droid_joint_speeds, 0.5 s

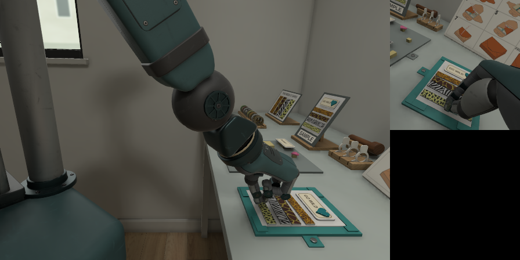R joints -61 6 139 -7 31, 250 404 879, -20 28 -94, 80 60 1, 0, tips 15 41 124, 17 51 126, 7 44 70. Torso joints 519. Base. Camera 361 48 1107, -58 77 -28, 80 61 2

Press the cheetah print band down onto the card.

[0.00, 0.05, 0.01, -0.07, 0.00, 0.99, -0.001, -0.007, 0.002, -0.002, 0.007, 0.001, -0.001, 0.000, -0.001, 0.000, 0.000, 0.000, 0.000]
